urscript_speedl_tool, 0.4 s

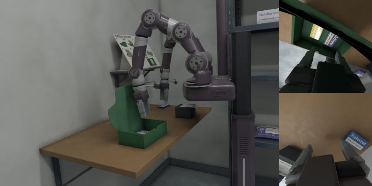R 165 339 1727, -10 99 -11, -19 8 98, 94. L 9 298 1161, 15 99 -5, 32 0 95, 70. Base. Camera 433, -1 16 99, 100 8 0

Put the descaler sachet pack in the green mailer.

speedl(in_tool([-0.088, 0.220, 0.029, 0.06, 0.35, -0.66]), a=5) # right
rq_move(0) # right
speedl(in_tool([0.000, 0.001, 0.000, 0.00, 0.00, 0.00]), a=5) # left
rq_move(65) # left
set_base([0.000, 0.000, 0.000])
